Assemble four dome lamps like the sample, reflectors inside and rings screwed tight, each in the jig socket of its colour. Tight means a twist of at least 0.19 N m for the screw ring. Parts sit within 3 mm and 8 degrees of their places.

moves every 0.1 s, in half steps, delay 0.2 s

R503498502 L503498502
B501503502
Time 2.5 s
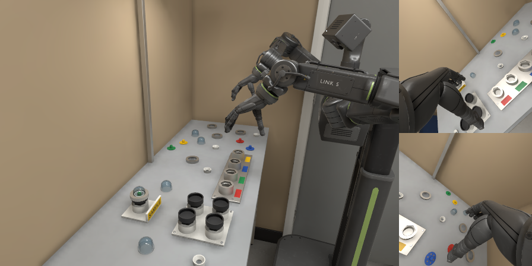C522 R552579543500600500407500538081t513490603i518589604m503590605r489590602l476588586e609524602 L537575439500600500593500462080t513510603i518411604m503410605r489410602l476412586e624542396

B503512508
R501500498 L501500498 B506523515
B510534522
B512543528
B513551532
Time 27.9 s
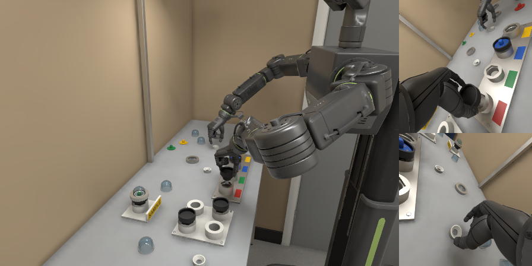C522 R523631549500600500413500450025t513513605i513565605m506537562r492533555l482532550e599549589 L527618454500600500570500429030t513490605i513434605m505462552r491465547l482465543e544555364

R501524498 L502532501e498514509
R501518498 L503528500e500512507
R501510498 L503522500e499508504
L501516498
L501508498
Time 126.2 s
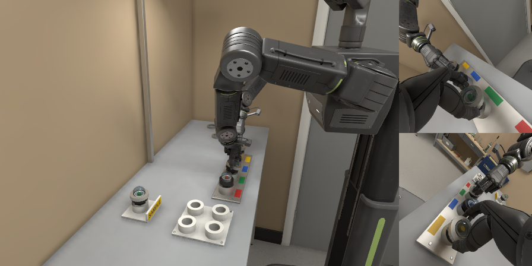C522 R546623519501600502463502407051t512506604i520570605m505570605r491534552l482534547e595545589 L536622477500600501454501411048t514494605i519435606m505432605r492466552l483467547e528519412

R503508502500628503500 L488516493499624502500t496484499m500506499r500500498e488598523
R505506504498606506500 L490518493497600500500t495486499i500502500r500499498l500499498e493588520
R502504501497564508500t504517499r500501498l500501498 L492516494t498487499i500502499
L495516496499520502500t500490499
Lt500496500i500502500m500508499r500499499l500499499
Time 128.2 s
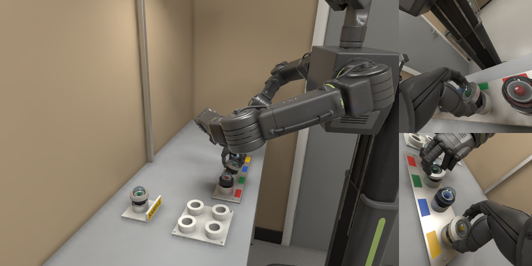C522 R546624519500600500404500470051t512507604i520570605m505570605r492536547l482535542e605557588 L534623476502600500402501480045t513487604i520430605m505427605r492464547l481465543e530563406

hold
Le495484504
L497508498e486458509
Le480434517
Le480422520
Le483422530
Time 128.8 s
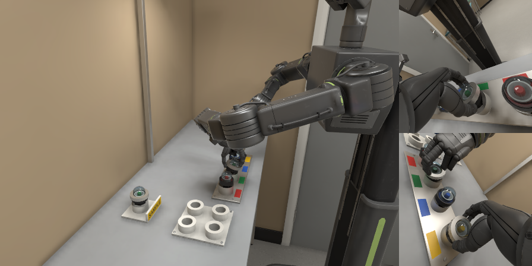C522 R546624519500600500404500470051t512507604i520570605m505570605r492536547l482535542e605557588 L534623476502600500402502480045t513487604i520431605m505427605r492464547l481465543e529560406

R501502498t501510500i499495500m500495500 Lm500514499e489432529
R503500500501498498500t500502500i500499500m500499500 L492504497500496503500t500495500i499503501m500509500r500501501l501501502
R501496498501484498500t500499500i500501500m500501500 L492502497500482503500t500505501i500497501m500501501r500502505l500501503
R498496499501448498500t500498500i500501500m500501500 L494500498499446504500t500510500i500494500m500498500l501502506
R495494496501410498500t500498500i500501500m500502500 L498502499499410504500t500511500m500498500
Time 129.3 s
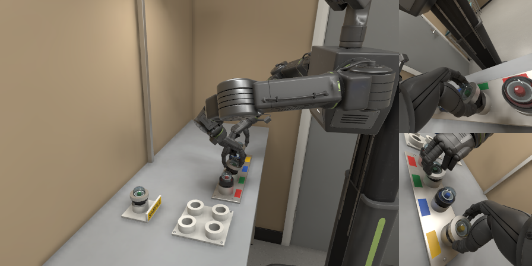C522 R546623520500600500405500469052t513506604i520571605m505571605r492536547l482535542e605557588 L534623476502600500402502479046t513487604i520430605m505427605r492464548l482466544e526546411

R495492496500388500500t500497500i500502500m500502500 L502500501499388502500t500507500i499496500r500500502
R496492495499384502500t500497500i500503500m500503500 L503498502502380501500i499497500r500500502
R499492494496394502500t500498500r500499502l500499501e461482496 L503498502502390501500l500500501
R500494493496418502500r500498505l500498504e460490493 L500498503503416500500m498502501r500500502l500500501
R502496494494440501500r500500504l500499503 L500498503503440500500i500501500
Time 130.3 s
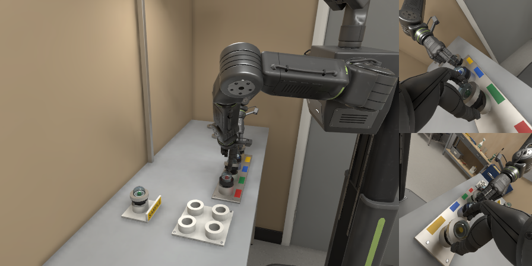C522 R546622519500600500486500401061t513502604i520575605m505575605r492534552l482533548e597550588 L533623477500600500476500403060t513498605i520424605m505425606r492466555l482467550e527526403

R503500500503446500500r500500502l500500501 L496498499502446501500m500499500e504482518
R500500503503412500500 L492496494500412500500e500500500
R500500503502380501500e410508461 L493498492500380500500e492540477
R502502501500360500500e386492446 L501506488497362500500e486602455
R501502498500376500500e392476445 L509512484496378499500e488630452
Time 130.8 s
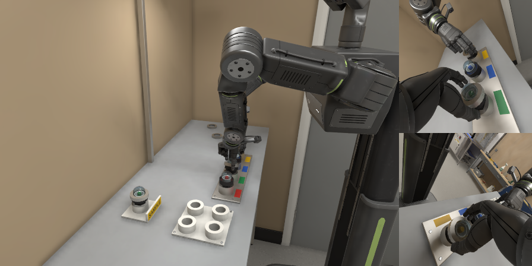C522 R546623519500600501530501405060t513503604i520575605m505575605r492534555l482533550e590552586 L532622478500600502521502402060t513498605i520424605m505424606r492466555l482467550e528519410

R501500498501422498500 L511510486496422499500e494598471
Rr500500501 L508504493498464499500e500552487
R504500501503490500500 L506500499
hold
hold
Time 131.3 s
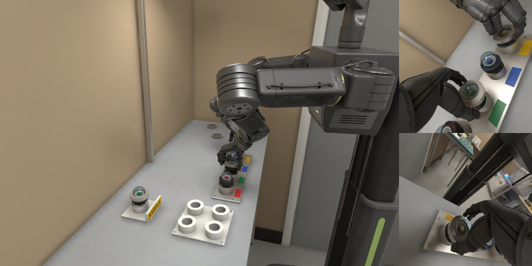C522 R546623519500600500582500443060t513503604i520575605m505575605r492534555l482533550e573550577 L533624476500600500576500435061t513498605i520424605m505424606r492466555l482467550e526537403

hold
L500498500498500503500t500502500i500497500m500497500
L502498501495500504500
L505498504491500506500
L506498505487500508500
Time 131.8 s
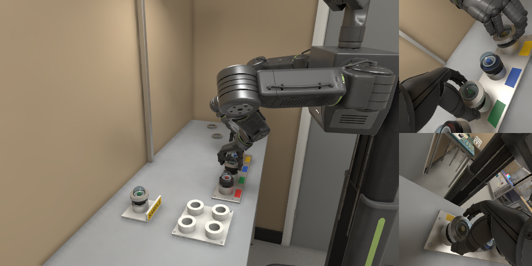C522 R546623519500600500583500444060t513503604i520575605m505575605r492534556l482533550e573550577 L533623476500600499577500436063t513498605i520423605m505423606r492466555l482467550e526538403

L505498506484500508500
L505496506481500509500e501500543
L505498506481500509500e500504537
R501498498 L507498508481500509500e501512533
L506498505484500508500e501504533
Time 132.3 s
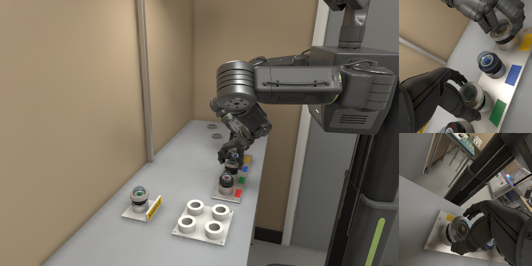C522 R546623520500600500583500444060t513503604i520575605m505575605r492534556l482533550e573550577 L534623477494599488577497436065t513500605i520421605m505421606r492466555l482467550e526536410

L505498504485500506500e502502531
L503498502488500506500
L503498502491500506500
hold
L503498500
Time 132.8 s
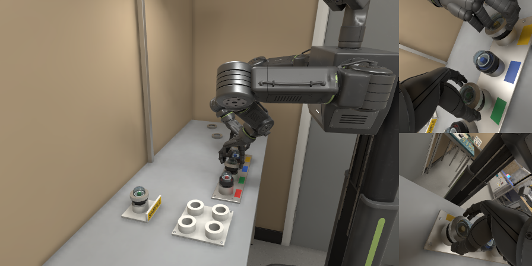C522 R546623520500600500583500444060t513503604i520575605m505575605r492534556l482533550e573550577 L534623478489597477577493436065t513500605i520421605m505421606r492466555l482467550e526537417

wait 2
Lt500496500i500506500m500505500
L501498498t500491500i500512500m500511500
Lt500490500i500512500m500512500
Lt500494500i500512500m500512500
Lt500499500i500501500m500501500
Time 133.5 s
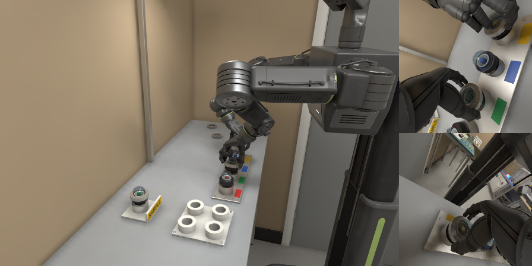C522 R546623520500600500583500444060t513503604i520575605m505575605r492534556l482533550e573550577 L534623478488596475577493436057t513496605i520427605m505426606r492466555l482467550e526537419

Lt500492500i500502500m500502499r500500499l500500499
L504498495504500498500t501485499i499504499m500504498r500500497l500500498
L502498494508500496500t501483499i499506499m500506498l501500498
L499498492515500494500i499508500m500508499l501500498
L497496488520500490500t500485499i499510500m500509499r500500498l501500498
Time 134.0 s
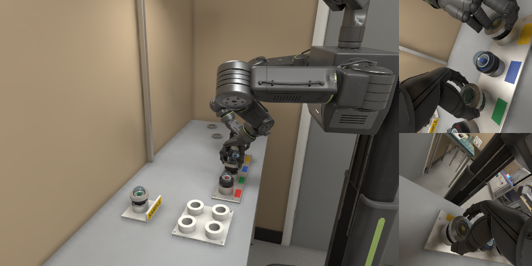C522 R546623520500600500583500444060t513503604i520575605m505575605r492534556l482533550e573550577 L534623478488596476577494436052t513495605i520430605m505430605r492466554l482467549e526537418

L497496488523500489500r500500498
L497496488523500489500r500500498l500500498
L497498488522500491500
L498498489519500491500r500500498l500500498
L499498492515500494500
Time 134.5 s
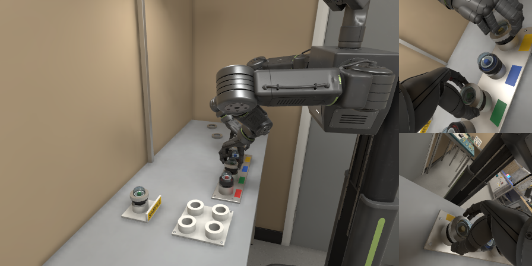C522 R546623520500600500583500444060t513503604i520575605m505575605r492534556l482533550e573550577 L533622477495599489577497436051t513494605i520430606m505430605r492466551l483467546e526538408

L500498493509500494500
L501500496505500496500r499499499l500499499e501498488
L501502496e501498496
hold
L502504497
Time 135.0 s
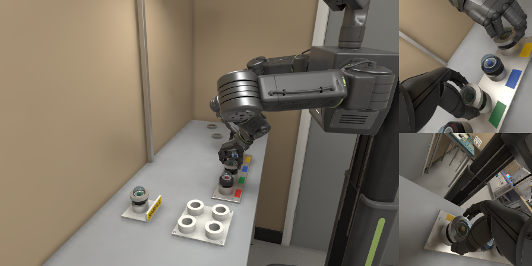C522 R546623520500600500583500444060t513503604i520575605m505575605r492534556l482533550e573550577 L533622476500600500576500436051t513494605i520431606m505430606r492466549l482467544e526540400

Lr500499499l500499499
hold
hold
L502496497
L502492497500502500500
L502492497500516500500
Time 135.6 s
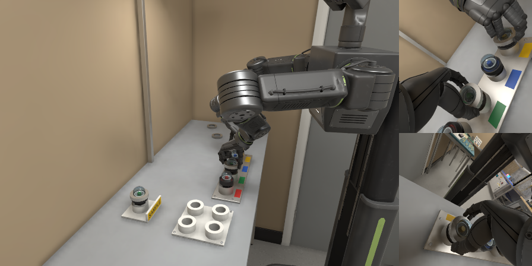C522 R546623520500600500583500444060t513503604i520575605m505575605r492534556l482533550e573550577 L533622476500600500576500435051t513494605i520430606m505430605r491464547l482465543e526540400

L501494498500528500500
L501498498502526501500
L501502498
L501506498
L503506500e498496506
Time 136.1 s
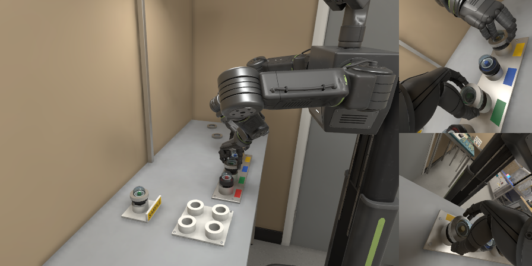C522 R546623519500600500583500444060t513503604i520575605m505575605r492534556l482533550e573550577 L533621476500600500568500427051t513494605i520431606m505431606r491464547l482465543e527538398

Le500500507
hold
hold
hold
hold
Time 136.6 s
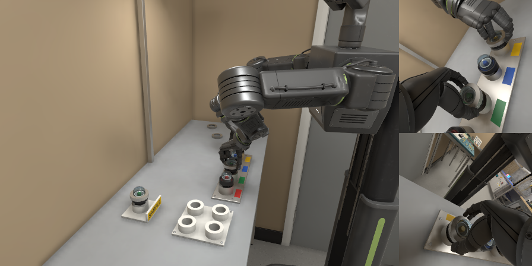C522 R546623520500600500583500444060t513503604i520575605m505575605r492534556l482533550e573549577 L533622476499600500567501426050t512494605i520431606m505430606r491464547l482465543e527538399

L502502497498504499500
L504504495498506499500
L504506495500498500500
L504506495500490500500
L504508495500492500500
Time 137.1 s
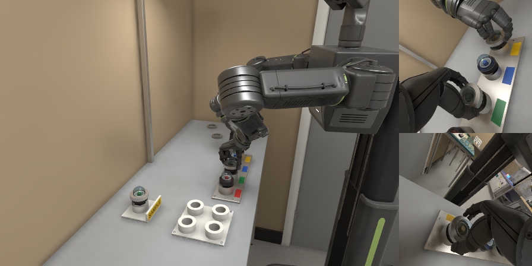C522 R546623520500600500583500444060t513503604i520575605m505575605r492534556l482533550e573549577 L533622476500600500565500424050t513494605i520430606m505430606r491464547l482465543e527537399

L504508495500500500500
L502506497500504500500
hold
hold
hold
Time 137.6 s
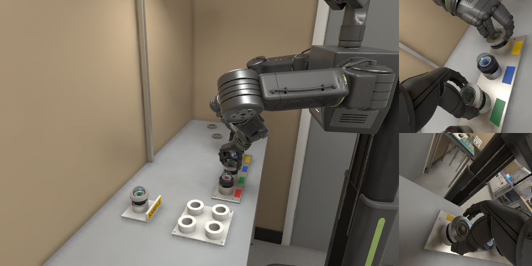C522 R546623520500600500583500444060t513503604i520575605m505575605r492534556l482533550e573549577 L533623476499600500567501426051t513493605i520430606m505430606r491464547l482465543e527539398

L502500497t499492500i500505500m500504500
Lt499500500i500500501m500500501
Lt500501500i500499500m500499500
Lt500502500i500499500m500499500
Lt500502500i500498499m500498499
L501498498500498500500t500503500i500497500m500497500
L501498498500486500500i500497500m500497500
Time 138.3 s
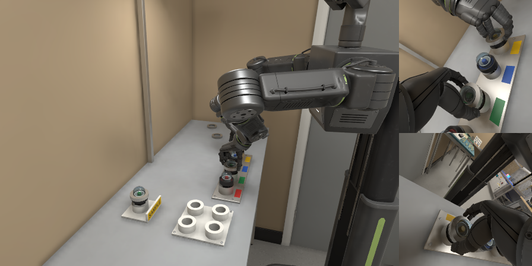C522 R546623520500600500583500444060t513503604i520575605m505575605r492534556l482533550e573549577 L533624476500600500567500426055t513496605i520428606m505428606r491464547l482465543e527539398

L501498498500472500500i500497500m500496500r500500501l500500501
L502498497500474500500r500501504l501502502e499512512
Lt499500500r500501503l500502504
Lr500501505l500501503
Lm501500500r500501504l500500502
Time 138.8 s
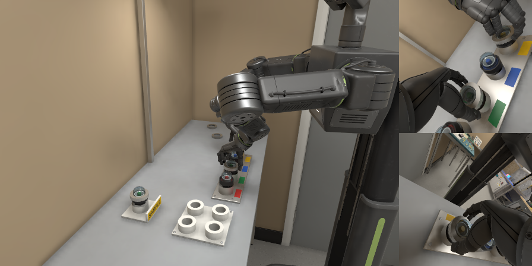C522 R546623519500600500583500444060t513503604i520575605m505575605r492534556l482533550e573549577 L533623476500600500576500435062t513498605i520424606m505423606r492465549l482466544e527541399

Lr500501504l500499503
R501500498500502500500t500504500i500496500m500497500 Lt500498500i500501500m501503500r500500503l501500503
R501500498500506500500t500509500i500491500m500492500e498496499 L503500500500506500500t500493500i500507500m500508500
R501500498500518500500t500513500i500487500m500488500e504488505 L503500500500518500500t500489500i500511500m500512500
R501498498500558500500t500501500i500497500m500494500 L501500498500558500500t500489500i500510500m500512500
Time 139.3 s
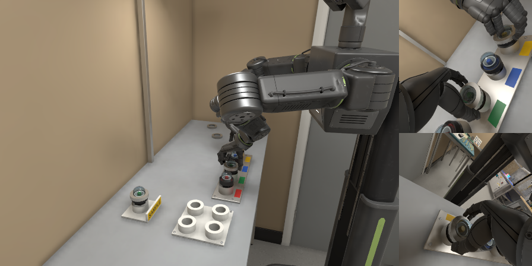C522 R546623519500600500582500443057t513505604i520573605m505574605r492534556l482533550e573550577 L533623476500600500576500435060t513497605i520424606m506425606r492466555l482467549e526541400

R501500498500600500500t500507500i499498500m500499500r500500499 L501500496500600500500t500498500i500499500m500500499e504446471
R501498498500632500500t501513499i498496500m500497499r500500497l500500498 L508498493500630500500t500492500i499501500m500502499r500500498l500500499
R502498497500642500500t502518499i499493500m500494499 L516496495501640498500t500486499i499505500m500505498l500500498
R502498497499638502500t502516499i499492500l501500498e590484539 L519492501501636498500t500486499i499508500m500508499r500500497
R504498495499630502500t501517499i499490500m500492499r500500498l501501498 L517488507501628498500i500509500m500511499l501500498e507422608
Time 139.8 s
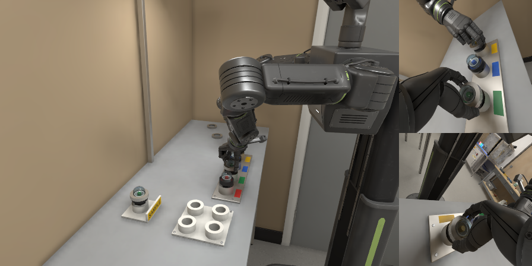C522 R546623519500600502536501407052t512507604i520572605m505572605r492534554l482533549e582548583 L533624476499600499526500404053t513493605i520427606m505427605r492466555l482467549e527533397

R500496493498622503500r500500498e565496520 L510492507501620498500t503487499r500500498l501500498e505468594
R496494492496616502500i498490499r500500498l500500498e560520512 L497500500498616499500t502484499i500505499m501507499r500500498e499512562
R491494496496614502500e555542506 L488510496497614500500t500485499r500500498l500500498e493550537
R496502499499620502500t503518498i499493499r500500498l500500498e548560498 L486514495497620500500t497485499r500500498l500500498e492580521
R503508502499626504500 L489516492499622502500t495486499r500500498e489598522
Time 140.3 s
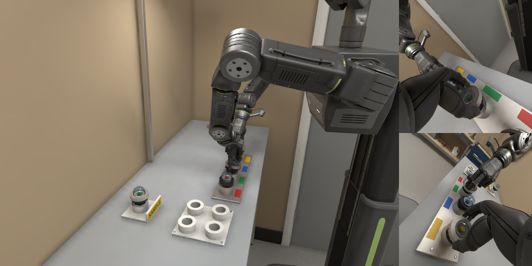C522 R546623519502600501445502416051t512506605i520569605m505570605r492534551l483533546e598546589 L535622477500600501437501422046t516493605i520435605m505432605r492466552l483467546e528519415

R503506502498598506500 L490516493499592502500r500500498l500499498e494580518
Ri499492500r500501498l500501499 L492516494t497487499r500499498e498548513
R500504500 Le499526504
hold
hold
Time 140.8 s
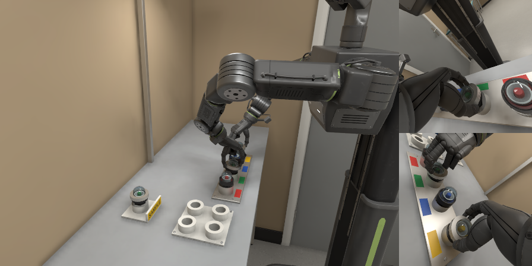C522 R546624519500600499405500469051t512508604i521571605m505571605r492534549l482534544e605556589 L534622476501600501402501478046t516489605i520432605m506428605r492466549l482466543e526533418

Rt503516498i498490499r499501499l500501499 Lr499499499l500499499
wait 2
L497510500t498493499i499503500m499506500
L497508500t499498500i500501500m500502500e499510502
L499506502t500501500i500499500m500499500e499510494
L499504502t500502500i500499500m500499500e499512492
Lt500503500i500499500m500499500e499512492
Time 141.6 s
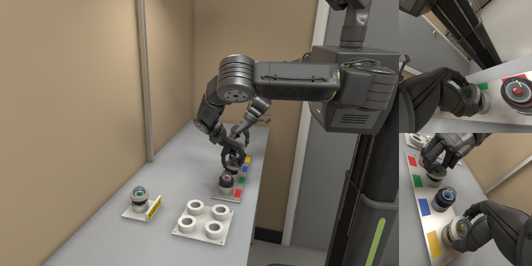C522 R546624519500600499405500470051t513507604i520571605m505571605r491536547l482535543e605557588 L534622476501600500402501479047t516488604i520431605m506427604r491465547l482465542e526534418

L500496500t500503500i500499500m500498500e498510489
L500482500t499508500i500494500m500495500r500500501l500501502e498506486
L500466500t498508500i500493500m499494501r500501504l501502503e499498474
L501456498500488500500t498506500m499497501r500501503l500501504e499494464
L501458498500474500500t498503500i500499501m499501501r500501505l501502503e500488460
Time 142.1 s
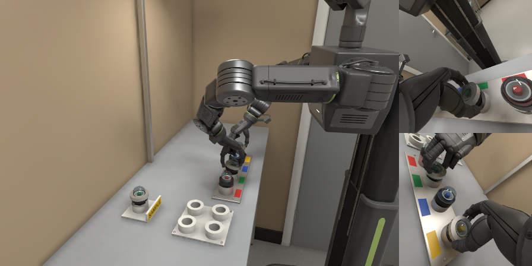C522 R546624519500600499405500470051t514507604i520570605m505570605r491536547l482535543e605556589 L533622476501600500402501479055t516493605i520427605m506424604r491465548l482465543e526536416

L501470498500446500500t498501500i500501500l500501504
L501482498500424500500m500502500r500500504
L501492498500408500500r500500502
L502496497500402500500r500500502
Rt500517499i499492500 L501498498503400500500l501500501
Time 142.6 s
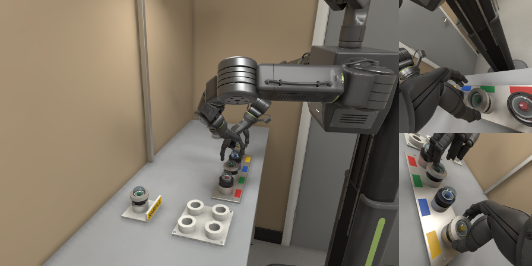C522 R546624519500600499405500470051t514507604i520570605m505570605r491536547l482535543e605556589 L533614476500600500412500453064t513499605i520423605m505422606r491466554l482468549e526533406

L501498498503400500500
L503498500503402500500
L504498501501406498500
L500498500503424500500e516434556
L498498496500446503500e510466527
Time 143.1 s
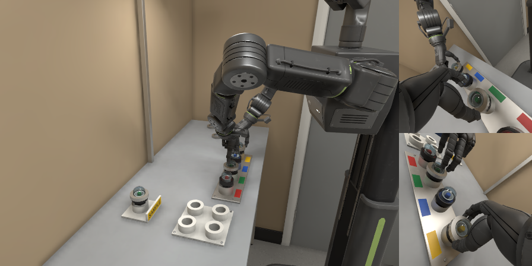C522 R546624519500600499405500470051t513507604i520571605m505570605r491536547l482535543e605556589 L533614476500600500467500406064t513499605i520423605m505422605r491466556l482468550e528519402

L498500493498462503500
L499502492497468500500
L500500497500470500500
L500500500500470500500e499502502
L502498501500456500500e497512498
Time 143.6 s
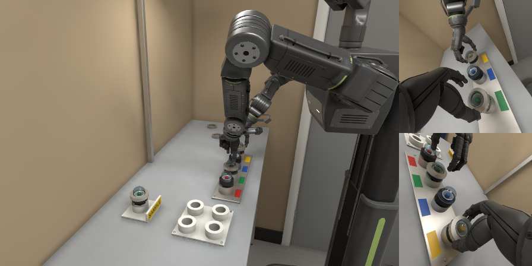C522 R546624519500600499405500470051t513507605i520571605m505570605r491536547l482535543e605556589 L533614476500600500510500400064t513499605i520423605m505422605r491466556l482468550e530510409

L503500500500432500500e489534484
L503500500500414500500e481562471
L502500497500404500500e478588469
Rt499517498 L502500494500424500500
L502500494499454502500e492550491
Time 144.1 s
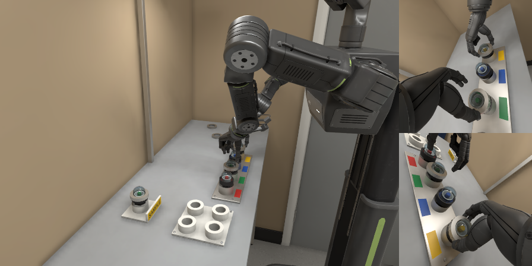C522 R546624519500600499405500470051t513507605i520571605m505571605r491536547l482535543e605556589 L533614476500600501549501413064t513499605i520423605m505422605r491466556l482468550e529515407

hold
hold
L503500500500500500500
hold
L502500501e497522483
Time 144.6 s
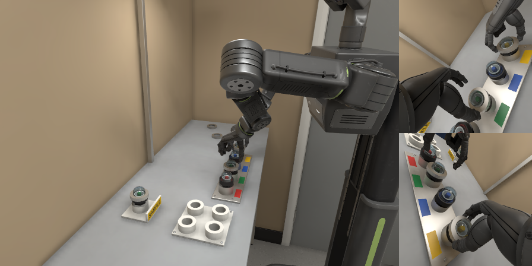C522 R546624519500600499405500470051t513507604i520571605m505571605r491536547l482535543e605557589 L533614476500600500576500434064t513499605i520423605m505422605r491466556l482468550e527525405

Le498560456
Le500592436
Le510612430
Le518616436
Le527620443
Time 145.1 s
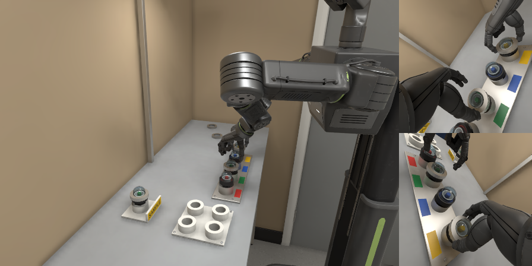C522 R546624519500600499405500470051t513507604i520571605m505571605r491536547l482535543e605557589 L533614476500600500575500434064t513499605i520423605m505422605r491466556l482468550e527533399

Le535618453
Le541616461
Le544606471
Le534576481
hold
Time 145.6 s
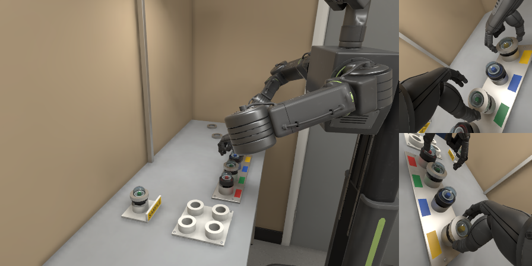C522 R546624519500600499405500470051t512507604i520571605m505571605r491536547l482535543e605556589 L533614476500600500575499434064t513499605i520423605m505422605r491466556l482468550e532558388

L501500498
hold
hold
R503500500t500510500i500495500m500496500 L501504498500504500500
R503496500500490500500t500501500i500499500m500499500 L501506498500510500500
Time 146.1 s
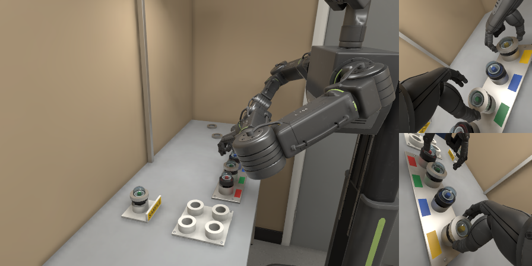C522 R546624519500600499405500470051t512507604i520571605m505571605r491536547l482535543e605556589 L533614476500600500575500434064t513499605i520423605m505422605r491466556l482468550e537568386

R498496499501456498500t500499500i500501500m500501500 L501508498500512500500
R497494498501416498500t500499500i500502500m500502500 L503506500500510500500
R495492496500392500500t500498500i500502500m500502500 L503514500
R498492496499384502500t499498500i500503500m500503500 L503528500
R499494494498382503500t499497500 L501540498
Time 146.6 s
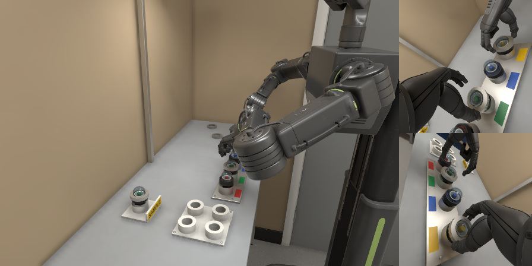C522 R546624519502600501418502442055t513505604i520572605m505573606r491536547l482535543e605554589 L533616476500600500571500430064t513499605i520423605m505422605r491466556l482468550e537567385

R502496494497374500500t500498500r500500503l500498502 L501538498
R505498494497366500500t500499500r500499503l500499502e424506478 L501528498
R505498496496358499500l501498504 L502516497
R502498501496354499500i500501500r500499505l500499503e398512459 L502510497
R502498501498350499500e388508447
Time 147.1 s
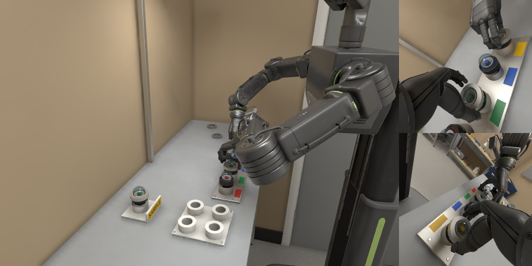C522 R546623519500600502498502400060t512502604i520575605m505575606r491535550l482534545e596551588 L533623476500600499571499429064t513499605i520423605m505422605r491466556l482468550e538571385

R501500498498358499500t500501500r500499504e381484439
R502500497501400498500r500500502l501500501
R502498497501448498500l501500501e447478471
Rr500500501l501500501
Rl500500501
